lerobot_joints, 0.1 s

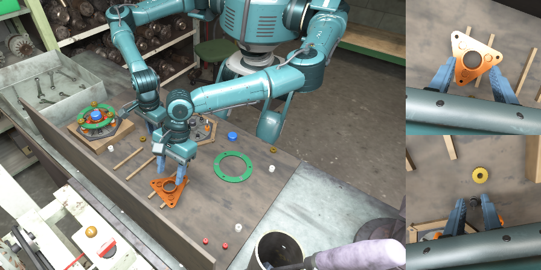R joints 81 34 -96 90 -98 79 -114, 487 -150 31, 0 -1 -100, -14 -99 1, 25. L joints 88 6 -100 56 -99 68 -131, 626 24 82, 29 -3 -96, -8 -100 0, 55. Torso joints 370. Base. Camera 933 313 650, -60 -36 -71, -52 86 0
{"right_j1.pos": 80.9, "right_j2.pos": 34.0, "right_j3.pos": -96.4, "right_j4.pos": 90.5, "right_j5.pos": -97.8, "right_j6.pos": 79.0, "right_j7.pos": -114.2, "right_grip.pos": 23, "left_j1.pos": 88.0, "left_j2.pos": 6.2, "left_j3.pos": -100.4, "left_j4.pos": 56.4, "left_j5.pos": -98.7, "left_j6.pos": 68.2, "left_j7.pos": -130.8, "left_grip.pos": 50, "t1.pos": 369.9, "forward.pos": 0.0, "left.pos": 0.0, "turn_left.pos": 0.0}

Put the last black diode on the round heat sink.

{"right_j1.pos": 80.9, "right_j2.pos": 34.0, "right_j3.pos": -96.4, "right_j4.pos": 90.5, "right_j5.pos": -97.8, "right_j6.pos": 79.0, "right_j7.pos": -114.2, "right_grip.pos": 0, "left_j1.pos": 88.0, "left_j2.pos": 6.2, "left_j3.pos": -100.4, "left_j4.pos": 56.4, "left_j5.pos": -98.7, "left_j6.pos": 68.2, "left_j7.pos": -130.8, "left_grip.pos": 50, "t1.pos": 369.9, "forward.pos": -0.1, "left.pos": 0.0, "turn_left.pos": 0.0}
